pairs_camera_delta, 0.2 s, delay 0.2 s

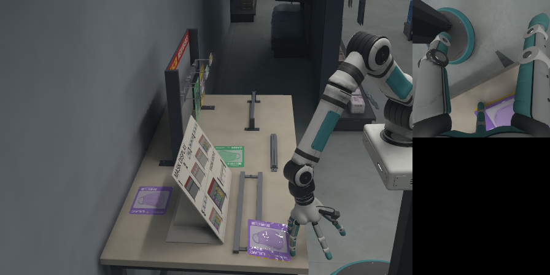R 344 318 1521, 28 85 45, -96 21 21, 158, tips 0 -90 147, 108 -35 133, 54 72 147, -54 72 147, -113 -36 129. Base. Camera 1057, -5 -88 -48

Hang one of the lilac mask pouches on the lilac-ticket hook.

position x=-34 y=+1 z=+3 rotation rx=+0.0 ry=+0.1 rz=-0.2 thumb thumb_x=+0 thumb_y=+0 thumb_z=+0 index index_x=+4 index_y=-1 index_z=-4 middle middle_x=-1 middle_y=+1 middle_z=+0 ring ring_x=+0 ring_y=+0 ring_z=+0 little little_x=+0 little_y=+0 little_z=+0 | base forward=+0 left=+0 turn_left=+0.0
